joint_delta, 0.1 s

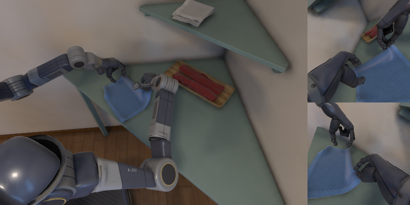R joints 43 51 -63 74 76 -61 -23, 585 -137 86, -2 30 -95, 77 61 17, 0, tips 15 50 122, 25 62 125, 4 40 121, -10 43 56, -22 42 51. L joints 21 51 -64 84 30 -67 32, 587 13 103, 6 -12 -99, -95 31 -10, 38, tips 15 -20 124, 24 -73 125, 6 -74 125, -10 -40 66, -21 -39 60. Torso joints 552. Base. Camera 99 -464 776, 51 30 -81, 45 -89 -5

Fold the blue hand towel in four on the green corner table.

R494504506486518491480501t502514493i497489496m500498499r500500500l500500500 L468488485536426438599499t500500500i500500500m500500500r500500500l499500500 B500500500
